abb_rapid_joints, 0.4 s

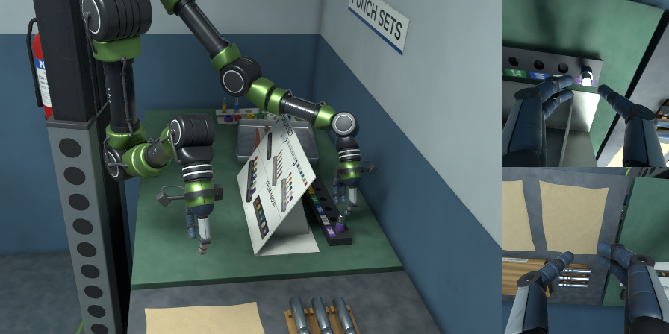R joints 44 -7 138 -15 -94 -162, 307 -480 1097, 0 0 -100, -37 93 0, 34, tips 0 -26 146, 12 25 147, -12 25 147. L joints -23 40 44 34 -60 119, 663 -84 941, 0 0 -100, 30 -95 0, 36, tips 0 27 145, 12 -26 146, -12 -26 147. Torso joints 759. Base. Camera 453 -1310 1798, -5 85 -52, 100 8 4
T_ROB_R: MoveAbsJ [44.0,-6.9,138.1,-15.4,-93.6,-162.1], vmax, fine, tool0;
T_ROB_R: g_MoveTo 34.0;
T_ROB_R: Set_thumb [0.0,-26.0,145.5];
T_ROB_R: Set_index [11.5,25.0,146.6];
T_ROB_R: Set_middle [-11.5,25.3,146.5];
T_ROB_L: MoveAbsJ [-22.9,39.9,44.3,34.4,-60.2,119.4], vmax, fine, tool0;
T_ROB_L: g_MoveTo 36.4;
T_ROB_L: Set_thumb [0.0,27.3,145.5];
T_ROB_L: Set_index [11.5,-26.0,146.3];
T_ROB_L: Set_middle [-11.5,-26.4,146.6];
Set_torso [758.6];
Set_base [0.0,0.0,0.0];

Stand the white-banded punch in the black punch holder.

T_ROB_R: g_MoveTo 34.3;
T_ROB_R: Set_thumb [0.0,-26.2,145.8];
T_ROB_R: Set_index [11.5,25.3,146.8];
T_ROB_R: Set_middle [-11.5,25.6,146.7];
T_ROB_L: MoveAbsJ [-19.1,33.1,57.8,32.6,-65.9,123.5], vmax, fine, tool0;
T_ROB_L: g_MoveTo 36.3;
T_ROB_L: Set_thumb [0.0,27.4,145.4];
T_ROB_L: Set_index [11.5,-26.1,146.2];
T_ROB_L: Set_middle [-11.5,-27.1,146.5];
Set_base [-0.1,0.1,0.0];
